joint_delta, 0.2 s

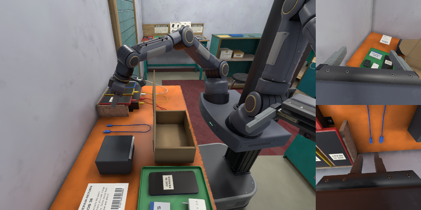R joints -28 61 4 45 -37 68 45, 669 37 133, 39 -5 -92, 12 99 0, 28. L joints 78 -29 2 127 81 54 66, 303 475 277, 91 25 -33, 25 -97 -5, 110. Torso joints 433. Base. Camera 549 621 487, -11 -83 -55, -99 14 -1

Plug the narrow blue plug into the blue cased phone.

R509549494480499469506500 L500500499500500501500500 B500500500
